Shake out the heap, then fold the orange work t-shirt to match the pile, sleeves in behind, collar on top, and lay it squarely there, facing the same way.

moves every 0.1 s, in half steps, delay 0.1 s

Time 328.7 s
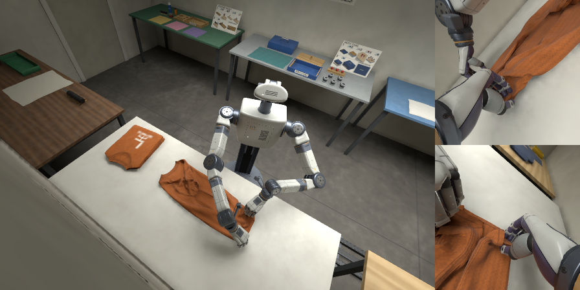C550 R550792325502600504582500443014t515531625i521559626m504560625r488559622l472559609e510744413 L565792364488599491579514560012t515468624i521440625m504442626r487444622l473442610e669764402

Rt500507500i500493500m500495500r500495500l501495500 Lt500495500i500506500m500506499r500506500l500506500
Rt500502499i500493499m500495500r500495500l500495500 Lt500494500i500506500m500507499r500505500l500506499
Ri500491498m500494500r500495500l500495500 Lt500494499i500507499m500507499
Rm500494500r500495500l500496500 Lt500492499i500508498m501502499
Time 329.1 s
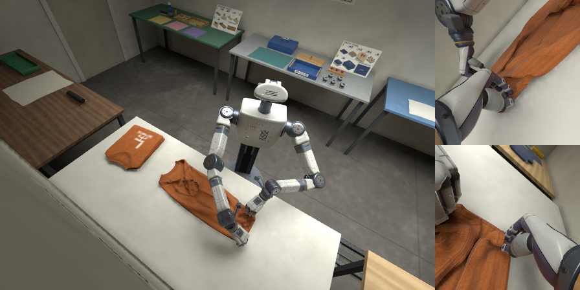C550 R550792325503600504582500443007t515532626i521554627m504555626r488552622l472553609e510744413 L565792364488599491579515560004t515465625i521445626m503447626r487452622l472450609e669764402

Rm500494499 Lt500496499m501503499
R498508500t500511497i499495498m500498498 Lt501481494i499510497m501507497
Rt502526491i498488495m501495496 Lt503467485i498517492m501511495
Rt504539483i497481491m501491495 Lt505457477i498523489m501514493
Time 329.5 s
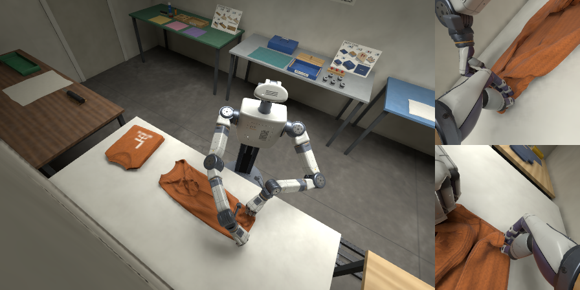C550 R551792325503600504582500443005t515530625i521550625m504550625r488547622l472549609e510744413 L565792364488599491579515560002t515464626i521447626m504448626r487453621l472451609e669764402

Rt505541480i498478489m501490495
hold
Rt505540479i497477488m500488494 Li498524488m500514492
Li498525488
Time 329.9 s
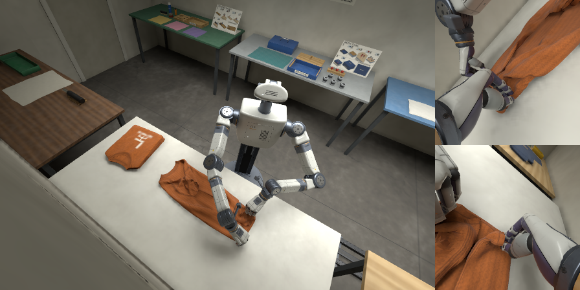C550 R550792325503600504582500443002t515534625i521550626m505551625r488547622l472549609e509744413 L565792364488599491579515560000t515462625i521447626m505449626r487453621l472451609e669764402

Rt505540479
Rt505541479i497476488
Lm501515493
hold
Rm504488495 Lt505458477
R500506498 L502508500
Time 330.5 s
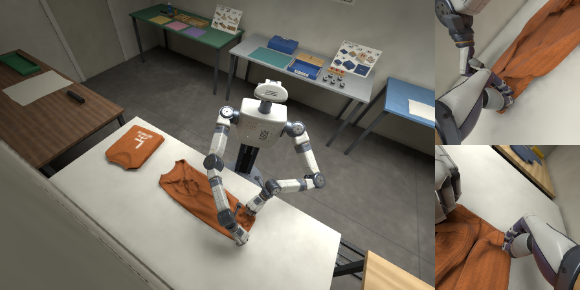C550 R550792325503600504582500443001t515534625i521550626m502550625r488547622l472549609e509744413 L565791364488599491579515560000t516463625i521447626m505449627r487453621l472451609e669764402

R500496498500500498500m501487494 L504498501501506498500
R503484497498500499500 L508486500501512498500m500515492
R505470497495502497500m498487493 L512474499501518498500
R509458496493504498500 L514462499501520498500i497525488
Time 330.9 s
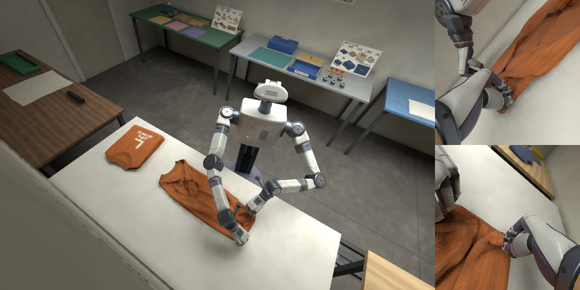C550 R551791325503600504582499443001t515535625i522550626m504551626r488547622l472549609e509744413 L566791364489599492581514557000t516462625i521447626m505449627r487453621l472451609e670763402

R507452496493504498500t505541479 L515456501501522498500
R507454496495502497500 L515456501501522498500
R507458496495502497500 L514462499503522497500t505458477
R508468498495502497500e487488499 L510470500503518497500
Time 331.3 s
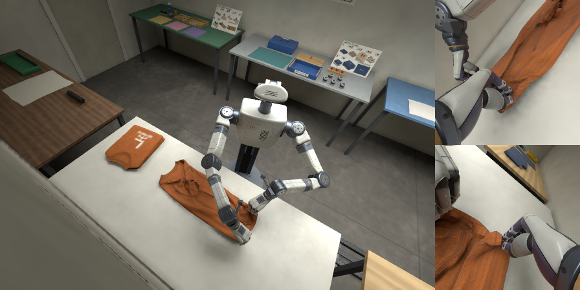C550 R552782324505600499581496441000t515536625i522551626m502549626r488547622l472549609e506743414 L569783364489599494589512545000t516462625i522447626m504450627r487453621l472451609e673757400

R504480499 L504480499i497526488
R500492500 L502492500500504500500
hold
hold
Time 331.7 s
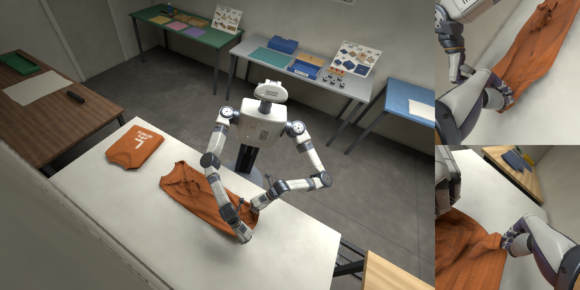C550 R553778323506600497580493440000t515538624i522551626m502548625r488547622l472549609e504741414 L570779364490599496592510538000t516462625i521448626m504450627r487453621l472451609e673754398

hold
hold
hold
R505486497500500498500 L508488498500504500500
R513472493 L516472496500510500500
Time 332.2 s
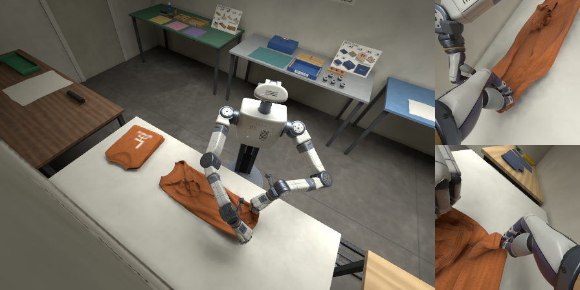C550 R553778323506600497580493440000t515538624i522551626m502548625r488547622l472549609e504741414 L570779364490599496592511537000t516462625i521448626m504450627r487453621l472451609e673754398

R518458489498502499500 L523458492500516502500
R520454489496502499500 L527454491500518502500
R519448487495502497500 L527448491499520502500
R519440487495502497500 L525442492499522502500
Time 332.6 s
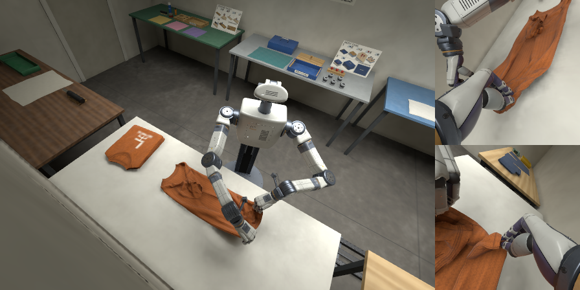C550 R556770321508600495579491440000t515538624i522551626m502548625r488547622l472549609e506738412 L575771363489599497595512528000t516462625i521448626m504450627r487453621l472451609e676750398

R518436489495502495500 L525436494500524502500
R517432492 L523432494501524504500
R513432493495500495500 L519432495501522504500
R509428496495500495500 L516432496500520502500e497466486
